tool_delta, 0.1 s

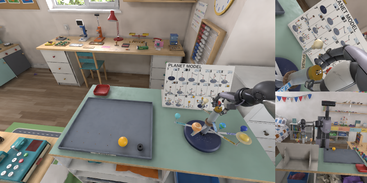R 356 409 355, 1 100 -1, -8 1 100, 33, tips 14 16 105, 20 62 105, 5 62 105, -9 33 53. Base. Head -8 41. Camera 1440, 0 65 76, 100 0 0

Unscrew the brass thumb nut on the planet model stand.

R500501499499501567499t499500500i500500500m500500500r500501502 B500500500
